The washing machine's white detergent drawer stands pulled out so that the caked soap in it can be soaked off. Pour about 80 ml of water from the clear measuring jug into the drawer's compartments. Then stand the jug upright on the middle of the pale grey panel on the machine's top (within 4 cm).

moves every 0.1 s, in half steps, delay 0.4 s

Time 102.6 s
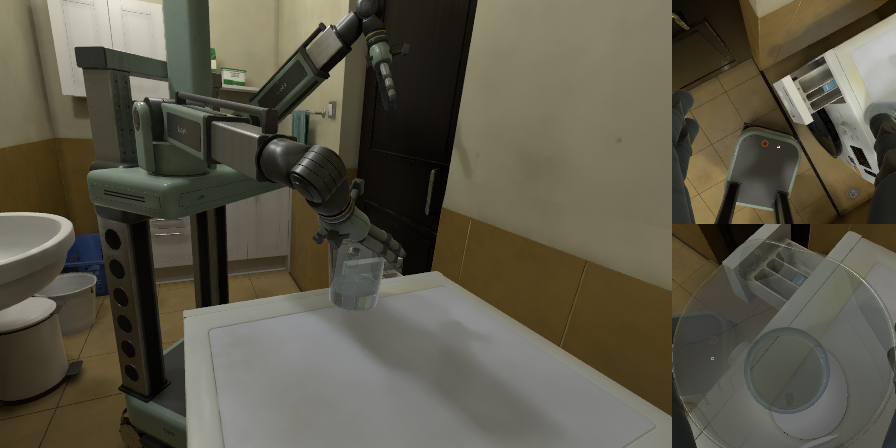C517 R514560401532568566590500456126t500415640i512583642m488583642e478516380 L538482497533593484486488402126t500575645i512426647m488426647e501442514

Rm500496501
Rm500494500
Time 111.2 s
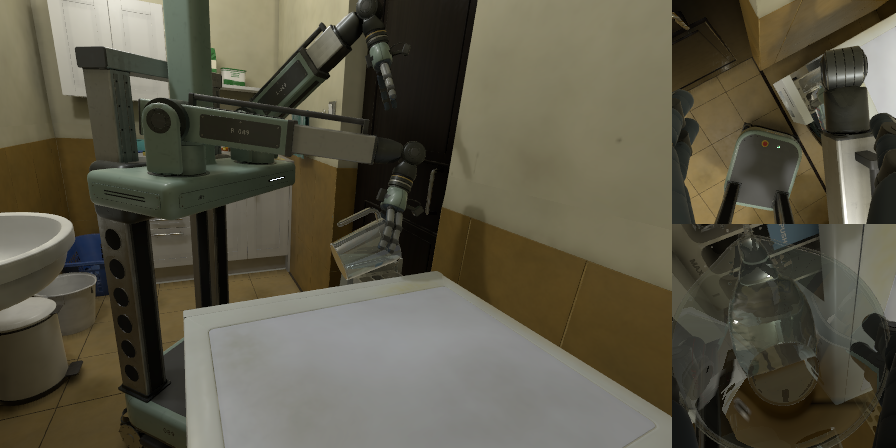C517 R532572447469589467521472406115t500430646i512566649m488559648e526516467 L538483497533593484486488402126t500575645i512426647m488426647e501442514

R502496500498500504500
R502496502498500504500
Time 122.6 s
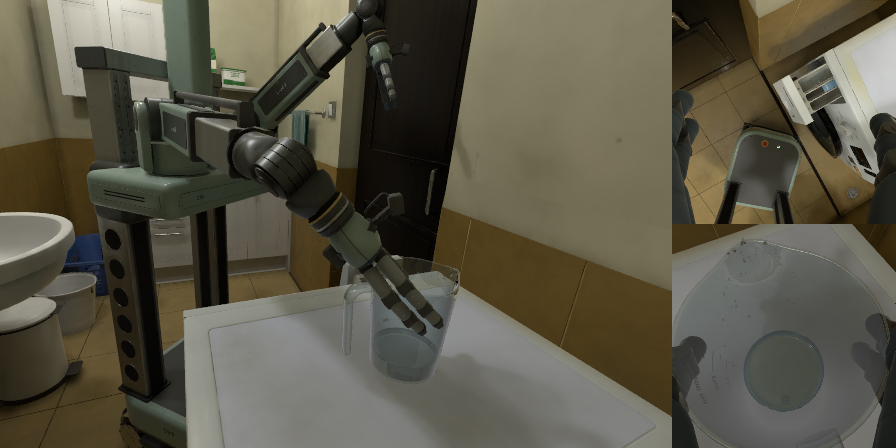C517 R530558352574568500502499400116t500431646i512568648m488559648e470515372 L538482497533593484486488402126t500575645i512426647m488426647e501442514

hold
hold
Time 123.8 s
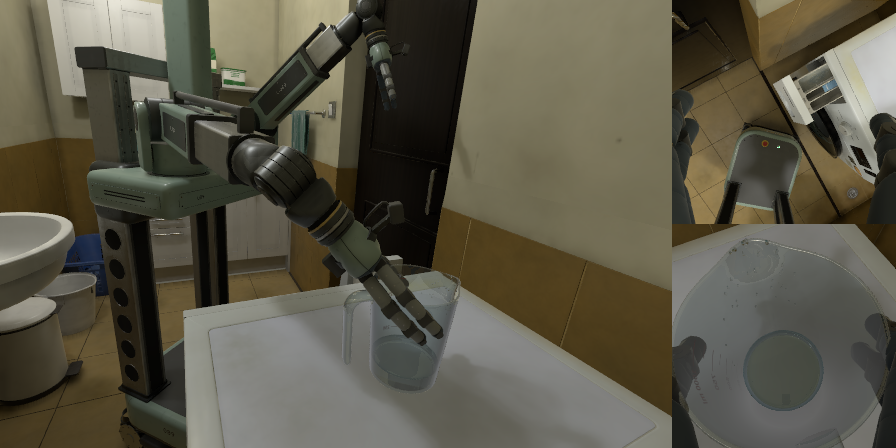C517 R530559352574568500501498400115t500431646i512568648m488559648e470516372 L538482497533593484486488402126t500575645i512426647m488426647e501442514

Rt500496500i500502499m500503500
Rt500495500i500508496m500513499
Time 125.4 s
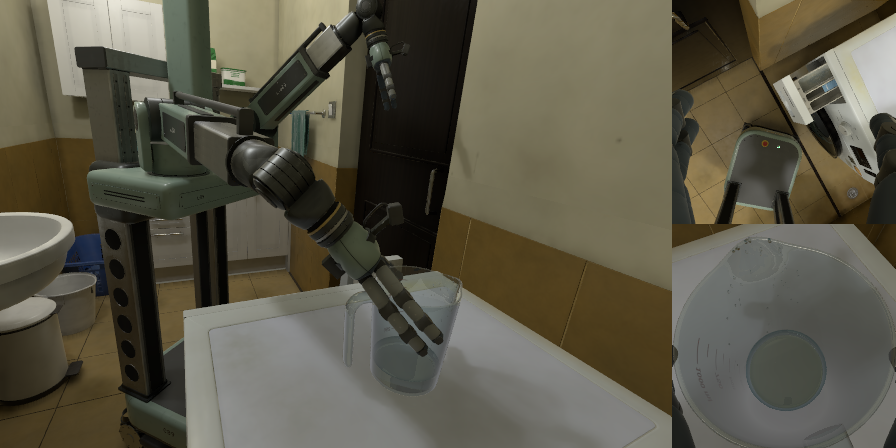C517 R530560352574567500501498400126t500413638i512586639m488586639e470516372 L538482497533593484486488402126t500575645i512426647m488426647e501442514

R490490501
R480482502
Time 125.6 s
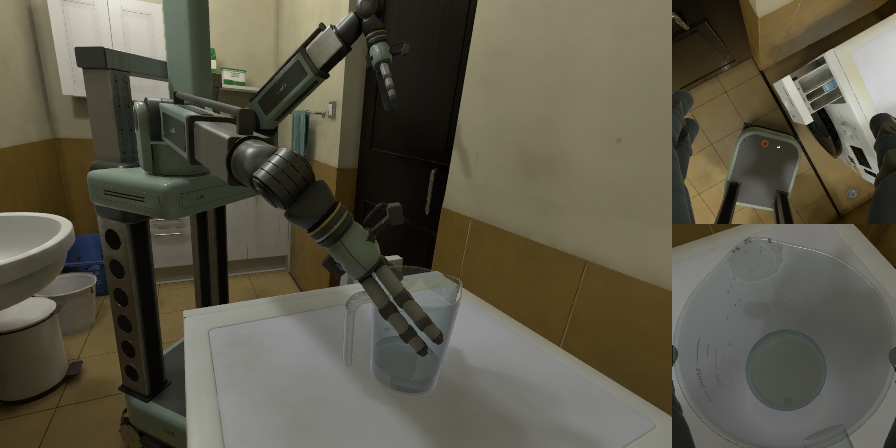C517 R530560352574567500501498400126t500413638i512586639m488586639e470516372 L538482497533593484486488402126t500575645i512426647m488426647e501442514

R472472501
R462462500
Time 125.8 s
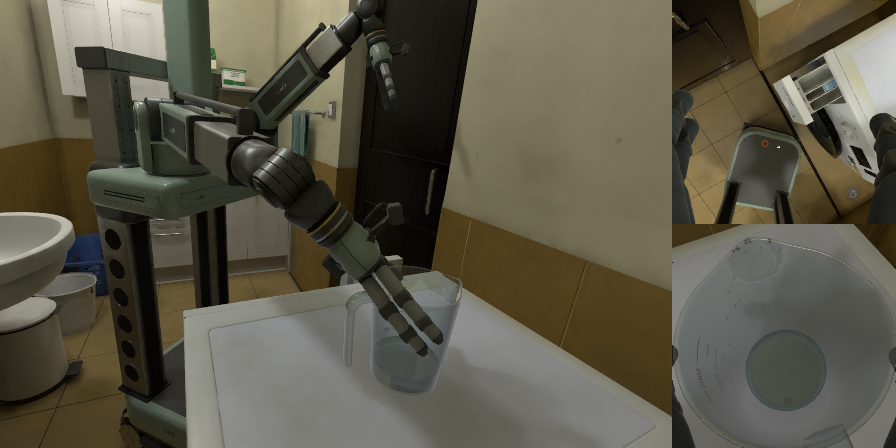C517 R530560352574567500501498400126t500413638i512586639m488586639e470516372 L538482497533593484486488402126t500575645i512426647m488426647e501442514

R454454501
R444444502500500502500
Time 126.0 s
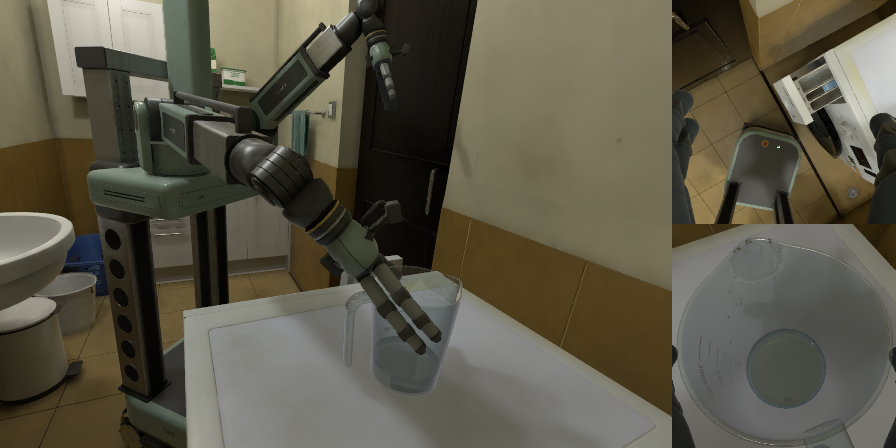C517 R529559352574567500501498400126t500413638i512586639m488586639e469516372 L538482497533593484486488402126t500575645i512426647m488426647e501442514

R438432500501500506500
R440424500501500512500
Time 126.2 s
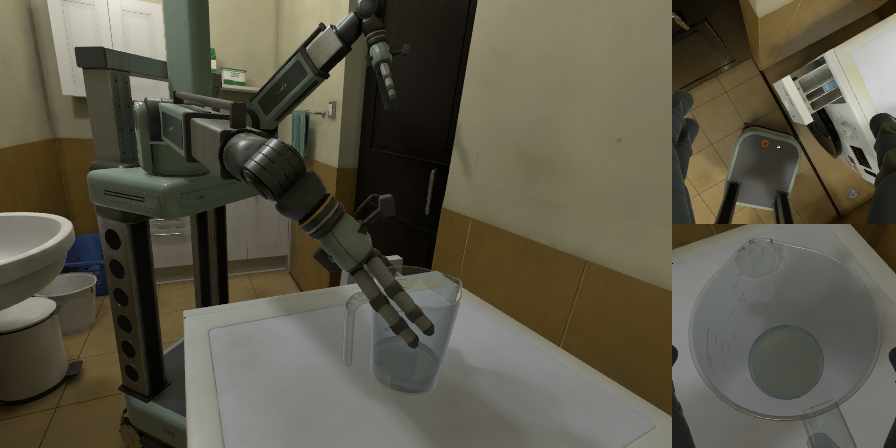C517 R526556352574567500501498400126t500413638i512586639m488586639e467514372 L538482497533593484486488402126t500575645i512426647m488426647e501442514

R452420499502500518500
R466422501500500522500
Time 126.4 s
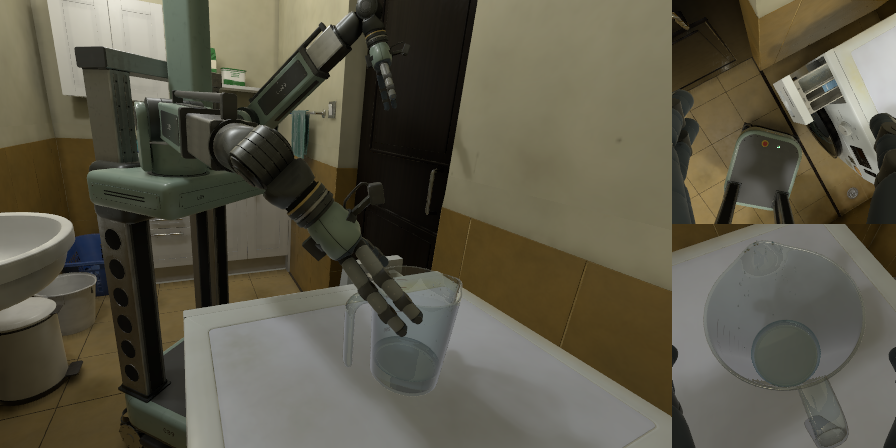C517 R522552352574567500501498400126t500413638i512586639m488586639e464511372 L538482497533593484486488402126t500575645i512426647m488426647e501442514

R478432500500500522500
R486444501500500520500
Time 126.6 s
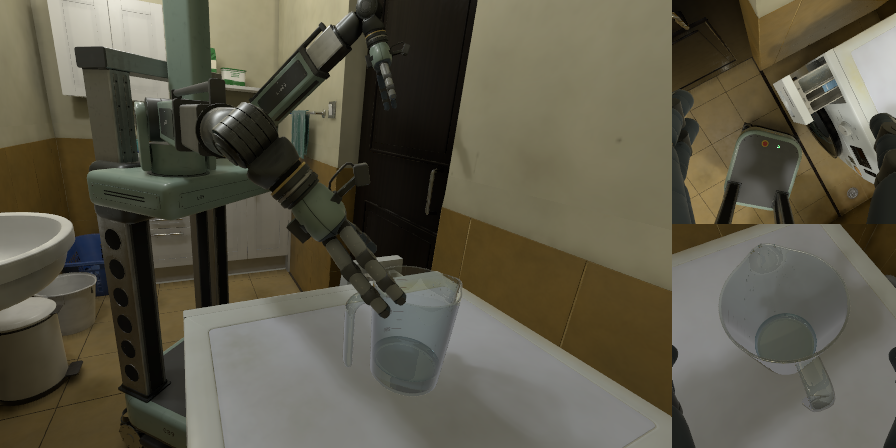C517 R516546352573569500501498400126t500413638i512586639m488586639e459506373 L538482497533593484486488402126t500575645i512426647m488426647e501442514

R490456501500500516500
R494470501499500512500
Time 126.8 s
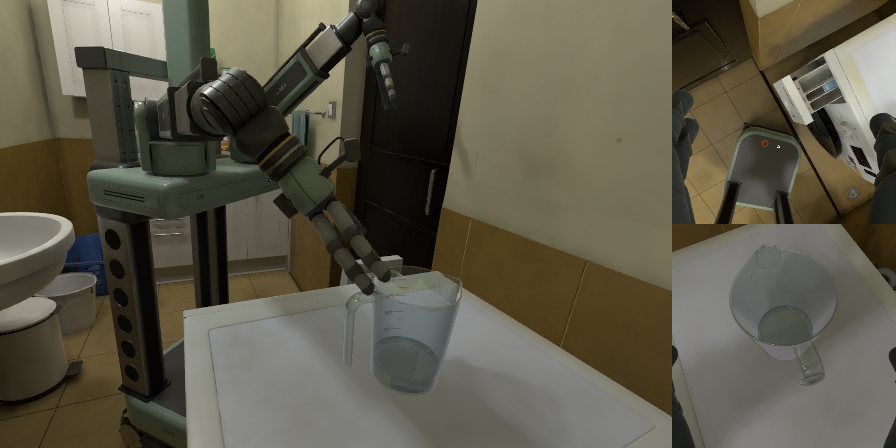C517 R511538352568574500501499400126t500413638i512586639m488586639e457495373 L538482497533593484486488402126t500575645i512426647m488426647e501442514

hold
R500494500
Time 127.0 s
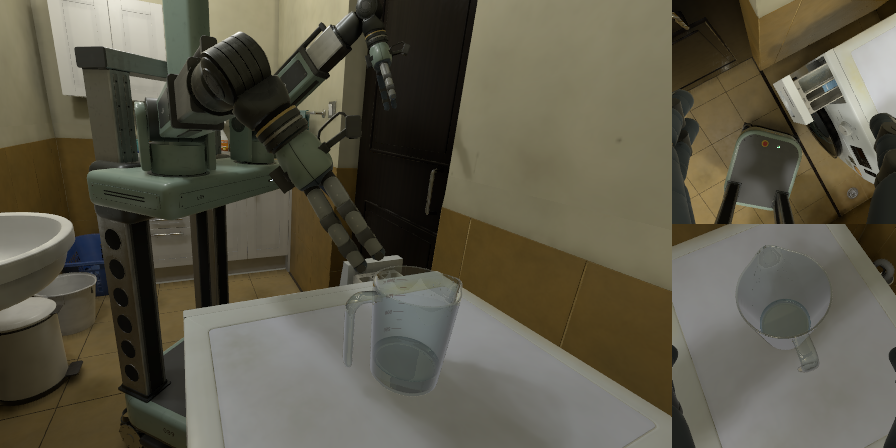C517 R509533352563578500501499400126t500413638i512586639m488586639e458489373 L538482497533593484486488402126t500575645i512426647m488426647e501442514

hold
hold
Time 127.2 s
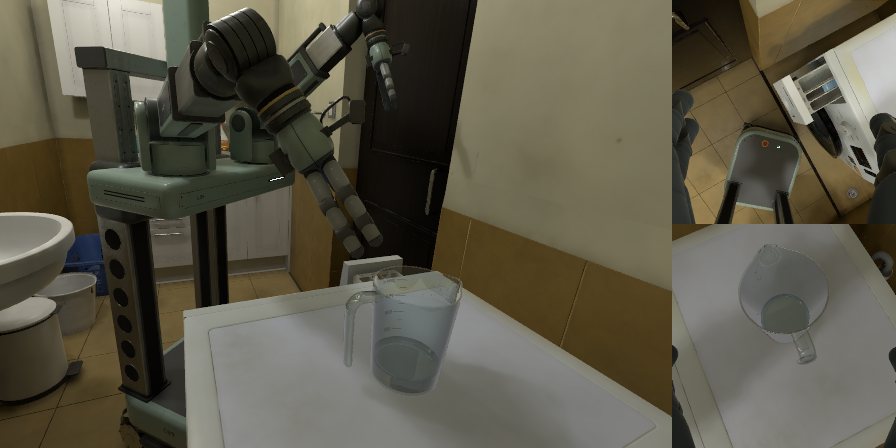C517 R508530352559581500501499400126t500413638i512586639m488586639e459485373 L538482497533593484486488402126t500575645i512426647m488426647e501442514

hold
hold
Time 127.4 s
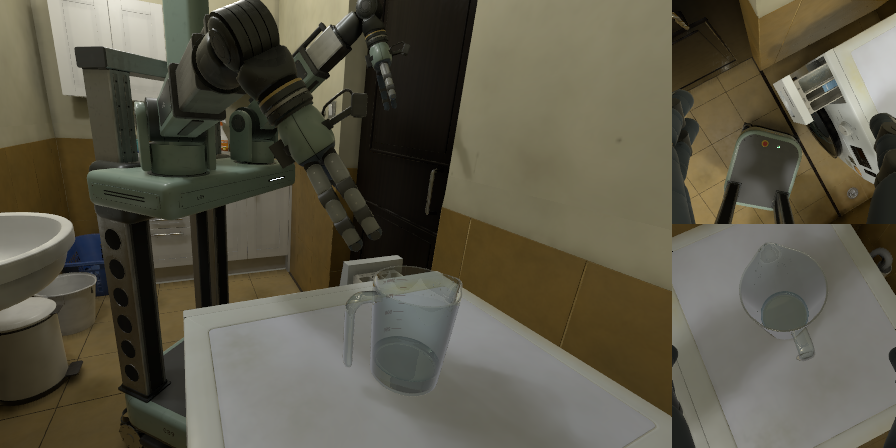C517 R508529352558581500501499400126t500413638i512586639m488586639e460484373 L538482497533593484486488402126t500575645i512426647m488426647e501442514

hold
hold
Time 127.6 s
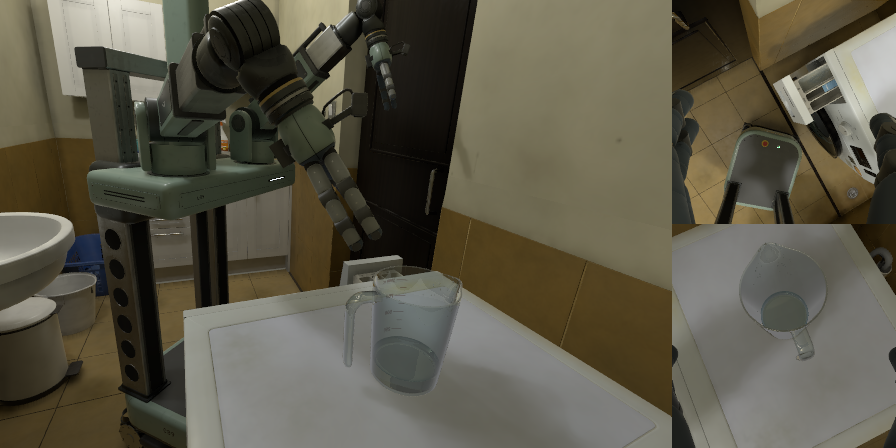C517 R508529351558581500501499400126t500413638i512586639m488586639e460484372 L538482497533593484486488402126t500575645i512426647m488426647e501442514

hold
hold
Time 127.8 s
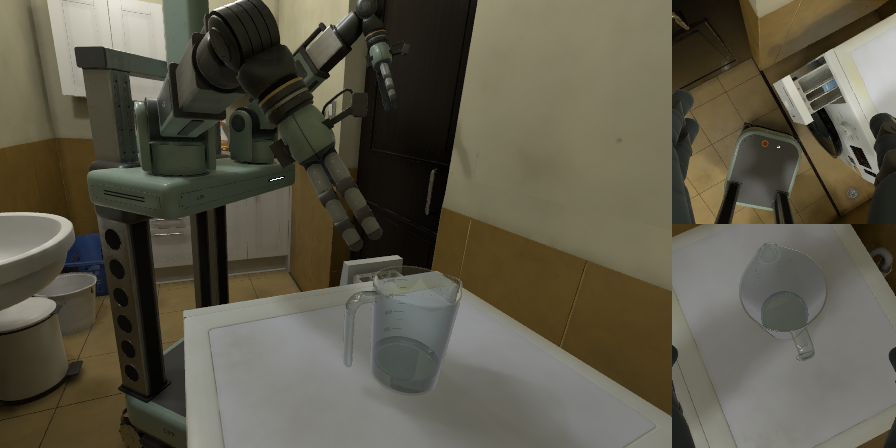C517 R508529351558581500501499400126t500413638i512586639m488586639e460484372 L538482497533593484486488402126t500575645i512426647m488426647e501442514

hold
hold
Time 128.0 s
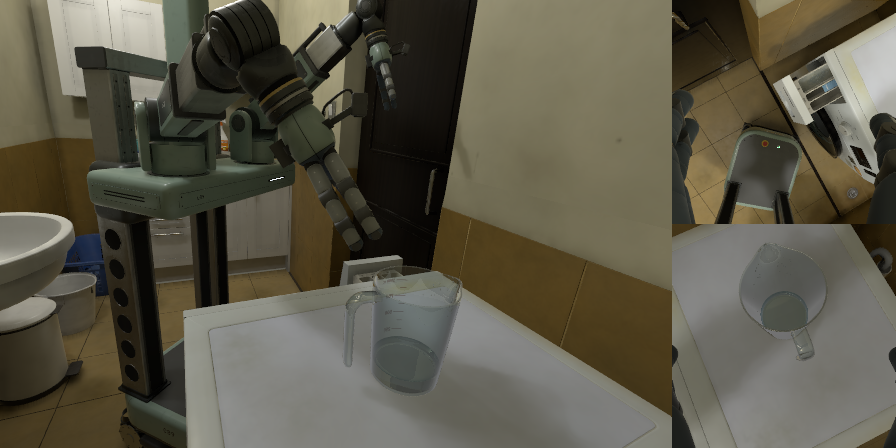C517 R508529351558581500501499400126t500413638i512586639m488586639e460484372 L538482497533593484486488402126t500575645i512426647m488426647e501442514

hold
hold
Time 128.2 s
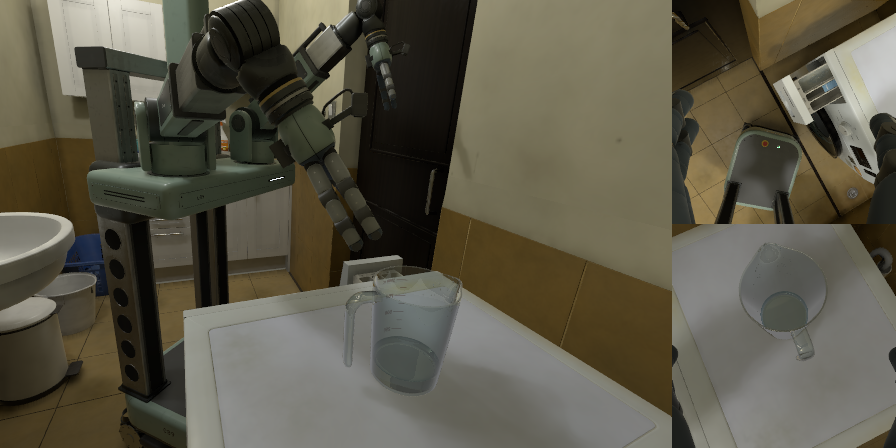C517 R508529351558581500501499400126t500413638i512586639m488586639e460484372 L538482497533593484486488402126t500575645i512426647m488426647e501442514

hold
hold
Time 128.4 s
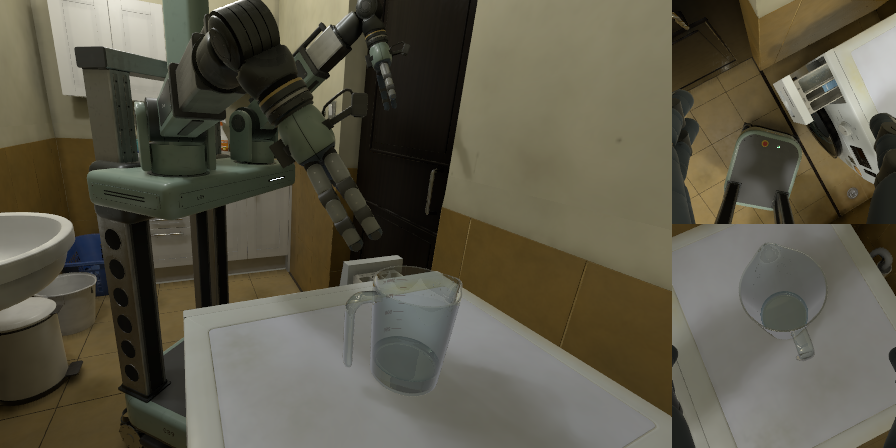C517 R508529351558581500501499400126t500413638i512586639m488586639e460484372 L538482497533593484486488402126t500575645i512426647m488426647e501442514

hold
hold
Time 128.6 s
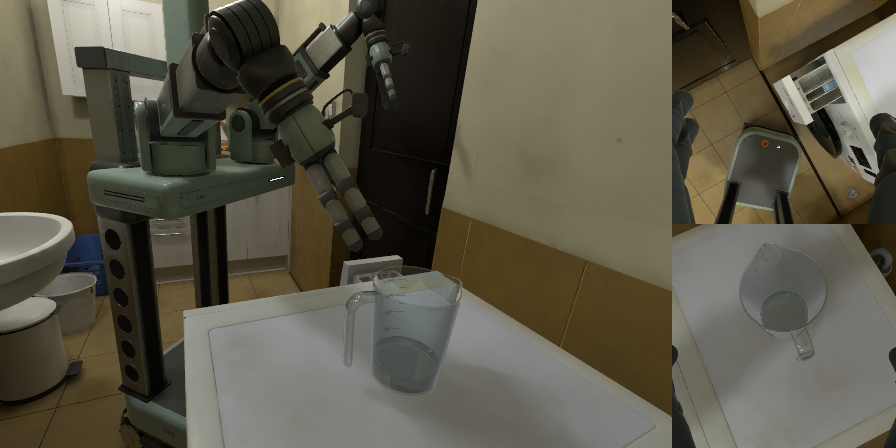C517 R508529351558581500501499400126t500413638i512586639m488586639e460484372 L538482497533593484486488402126t500575645i512426647m488426647e501442514

hold
hold
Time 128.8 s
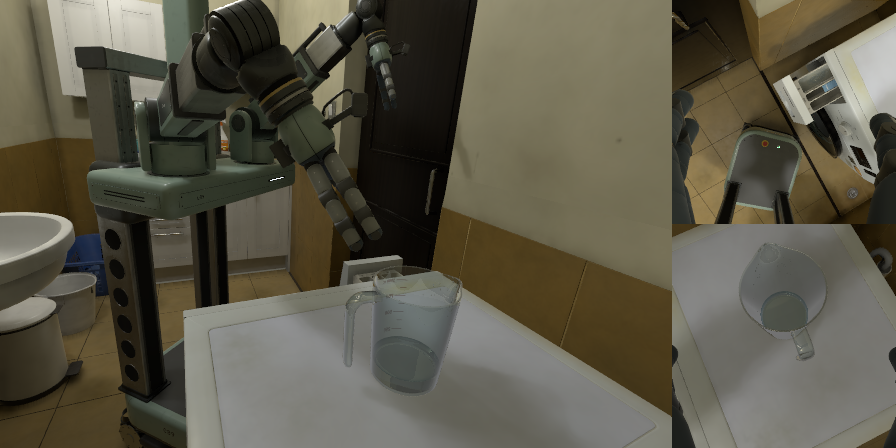C517 R508529351558581500501499400126t500413638i512586639m488586639e460484372 L538482497533593484486488402126t500575645i512426647m488426647e501442514

hold
hold
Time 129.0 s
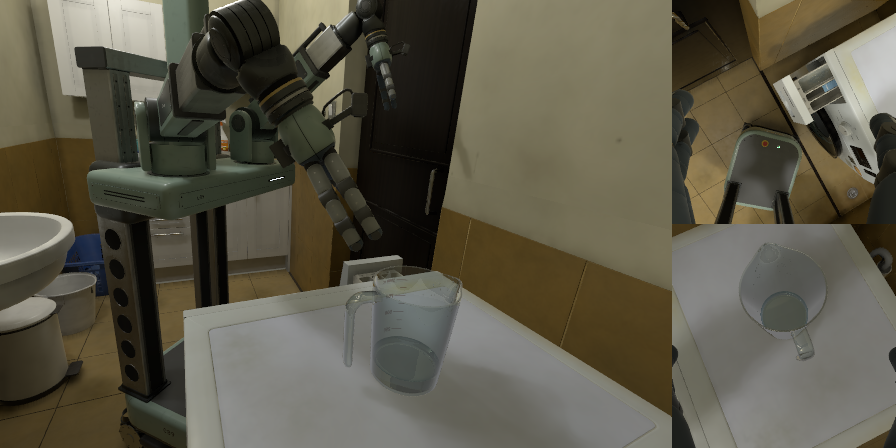C517 R508529351558581500501499400126t500413638i512586639m488586639e460484372 L538482497533593484486488402126t500575645i512426647m488426647e501442514

hold
hold
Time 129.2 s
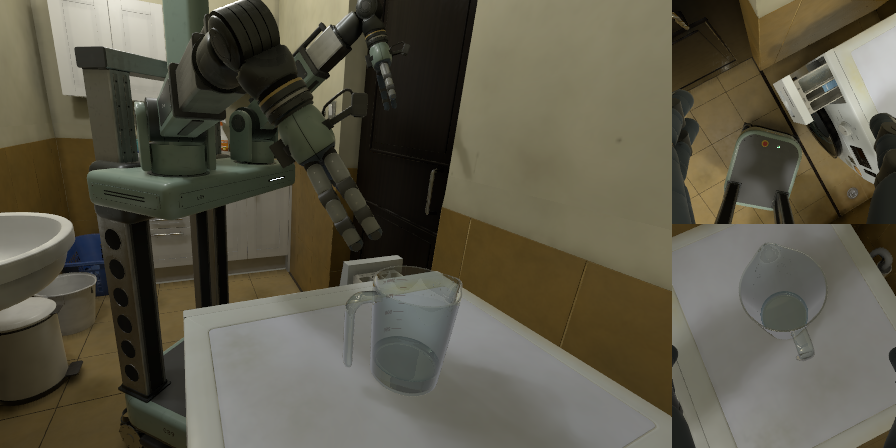C517 R508529351558581500501499400126t500413638i512586639m488586639e460484372 L538482497533593484486488402126t500575645i512426647m488426647e501442514

hold
hold
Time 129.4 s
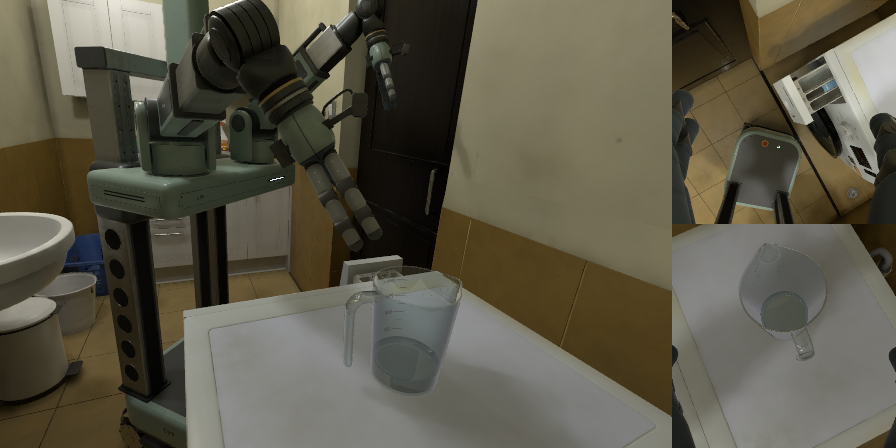C517 R508529351558581500501499400126t500413638i512586639m488586639e460484372 L538482497533593484486488402126t500575645i512426647m488426647e501442514

hold
hold
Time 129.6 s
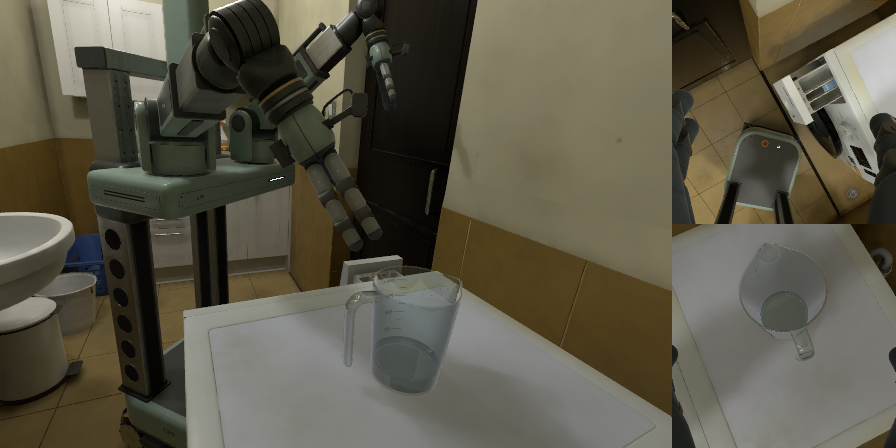C517 R508529351558581500501499400126t500413638i512586639m488586639e460484372 L538482497533593484486488402126t500575645i512426647m488426647e501442514

hold
hold
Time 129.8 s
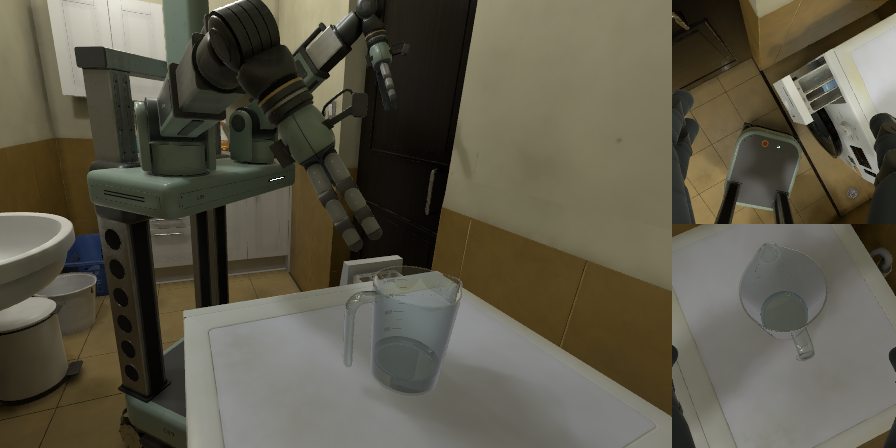C517 R508529351558581500501499400126t500413638i512586639m488586639e460484372 L538482497533593484486488402126t500575645i512426647m488426647e501442514

hold
hold
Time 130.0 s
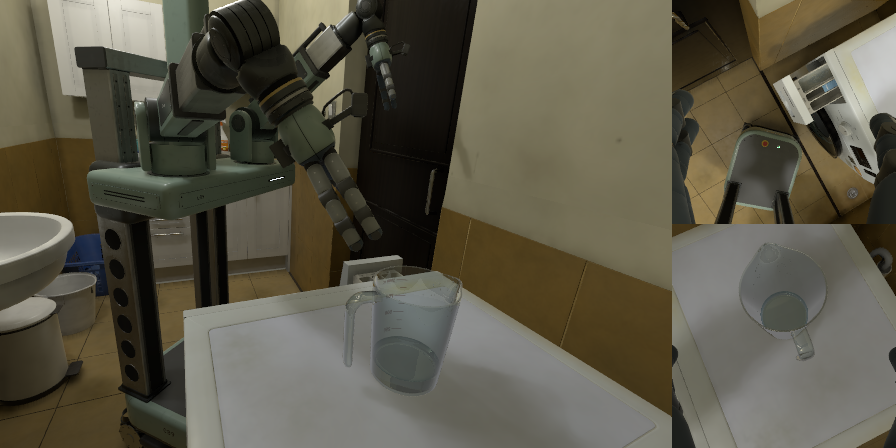C517 R508529351558581500501499400126t500413638i512586639m488586639e460484372 L538482497533593484486488402126t500575645i512426647m488426647e501442514

hold
hold
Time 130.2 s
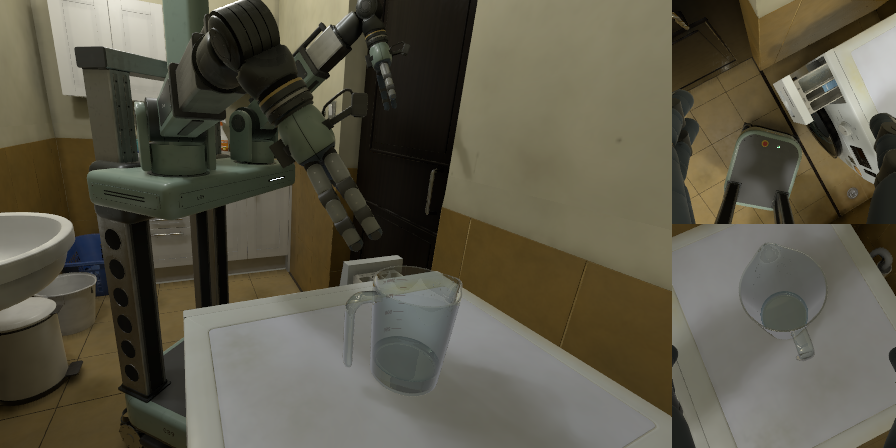C517 R508529351558581500501499400126t500413638i512586639m488586639e460484372 L538482497533593484486488402126t500575645i512426647m488426647e501442514

hold
hold
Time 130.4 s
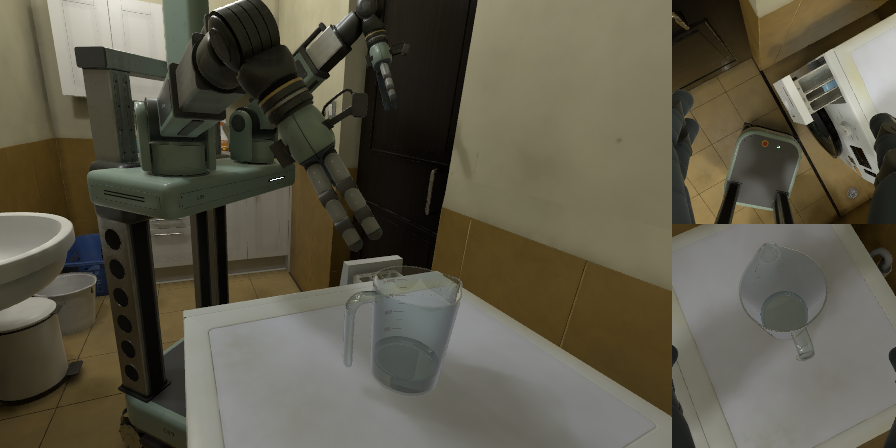C517 R508529351558581500501499400126t500413638i512586639m488586639e460484372 L538482497533593484486488402126t500575645i512426647m488426647e501442514

hold
hold
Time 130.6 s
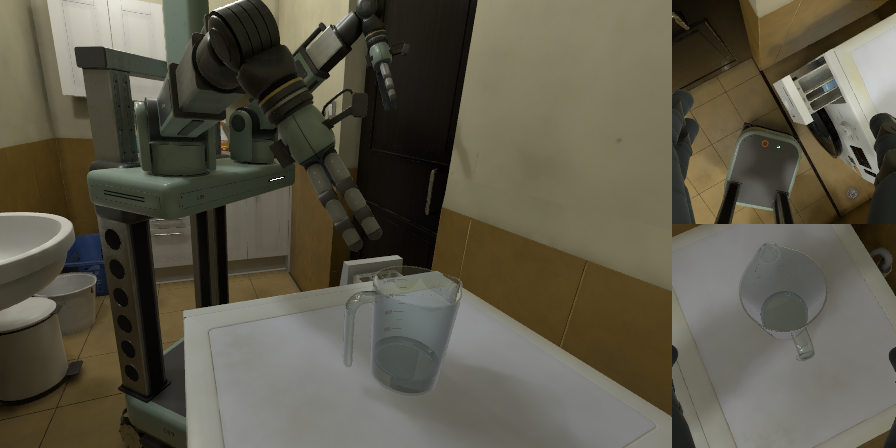C517 R508529351558581500501499400126t500413638i512586639m488586639e460484372 L538482497533593484486488402126t500575645i512426647m488426647e501442514

hold
hold
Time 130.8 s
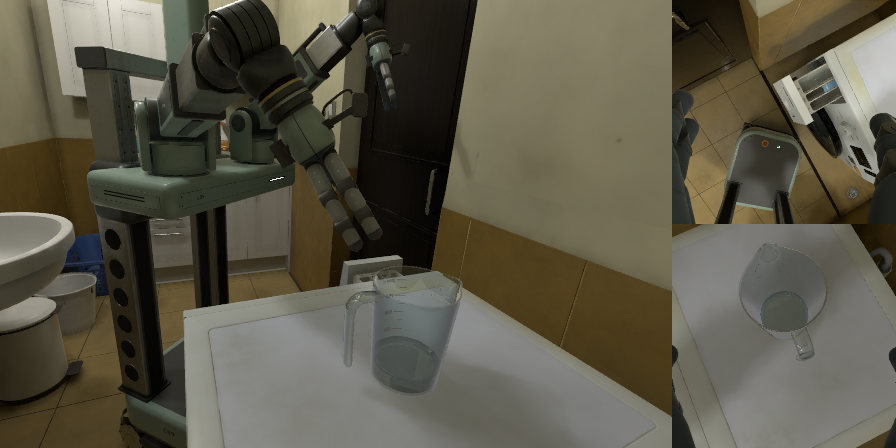C517 R508529351558581500501499400126t500413638i512586639m488586639e460484372 L538482497533593484486488402126t500575645i512426647m488426647e501442514

hold
hold
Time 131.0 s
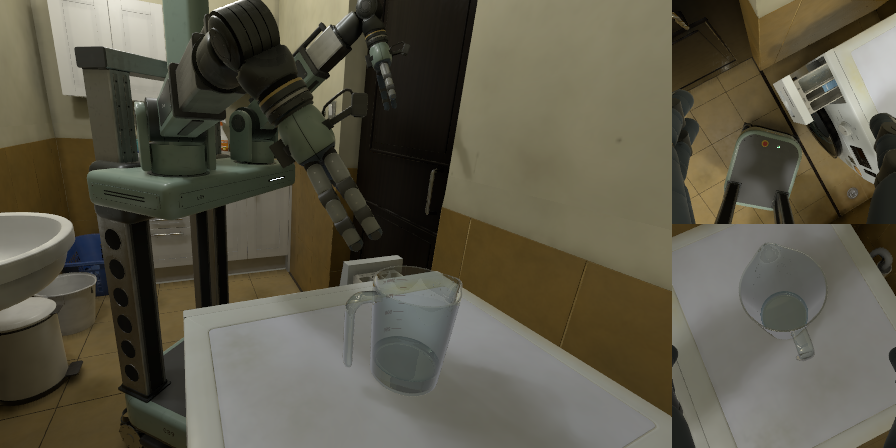C517 R508529351558581500501499400126t500413638i512586639m488586639e460484372 L538482497533593484486488402126t500575645i512426647m488426647e501442514

hold
hold
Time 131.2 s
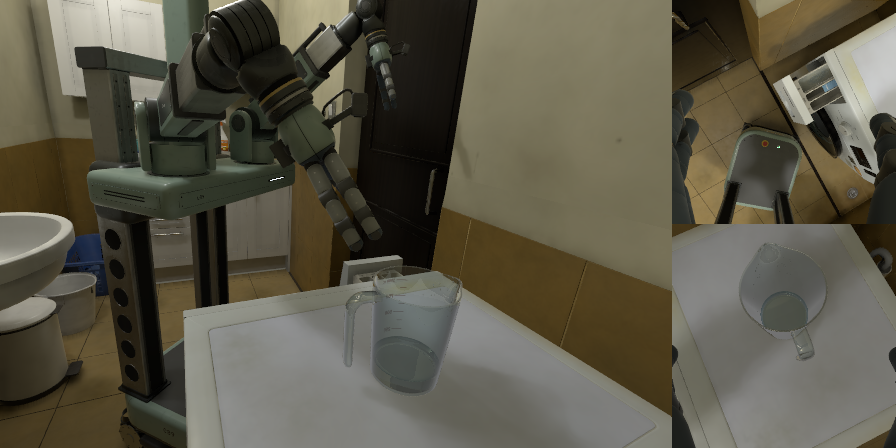C517 R508529351558581500501499400126t500413638i512586639m488586639e460484372 L538482497533593484486488402126t500575645i512426647m488426647e501442514

hold
hold
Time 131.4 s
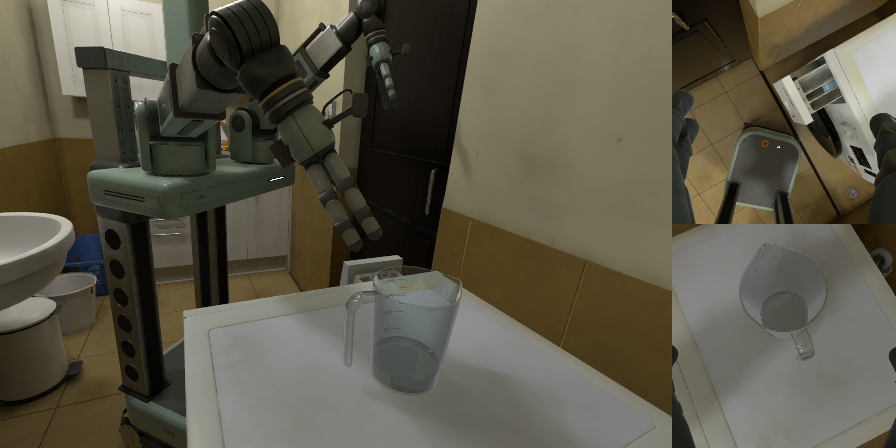C517 R508529351558581500501499400126t500413638i512586639m488586639e460484372 L538482497533593484486488402126t500575645i512426647m488426647e501442514

hold
hold
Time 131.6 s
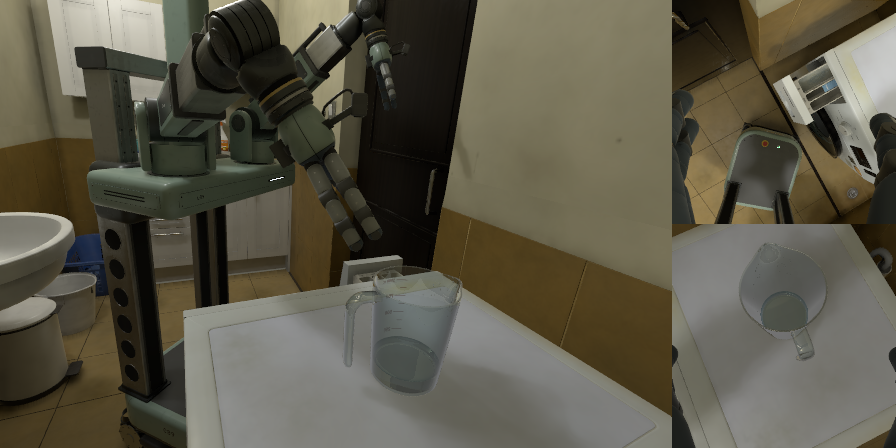C517 R508529351558581500501499400126t500413638i512586639m488586639e460484372 L538482497533593484486488402126t500575645i512426647m488426647e501442514

hold
hold
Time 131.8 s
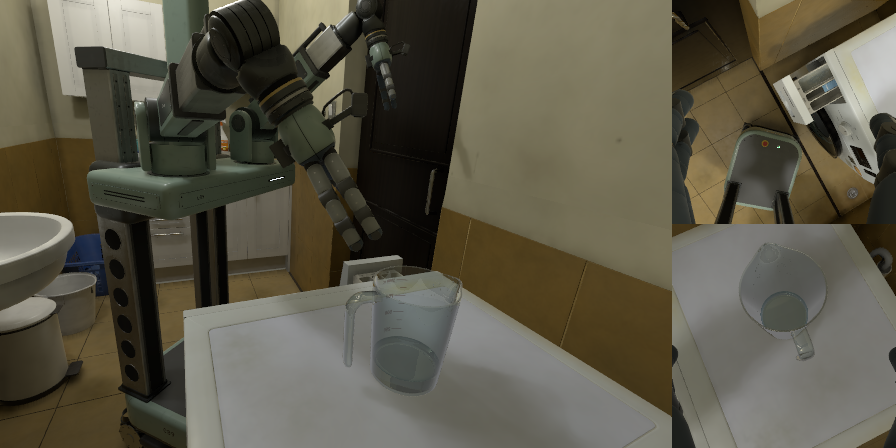C517 R508529351558581500501499400126t500413638i512586639m488586639e460484372 L538482497533593484486488402126t500575645i512426647m488426647e501442514

hold
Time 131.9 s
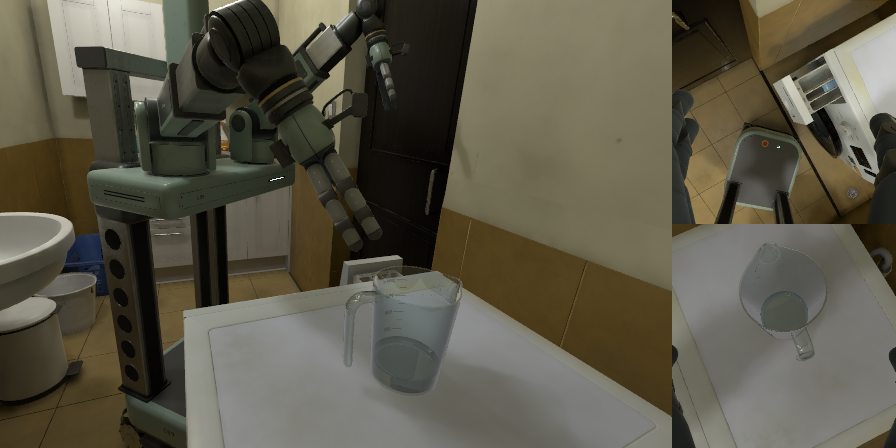C517 R508529351558581500501499400126t500413638i512586639m488586639e460484372 L538482497533593484486488402126t500575645i512426647m488426647e501442514

hold
hold
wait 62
done
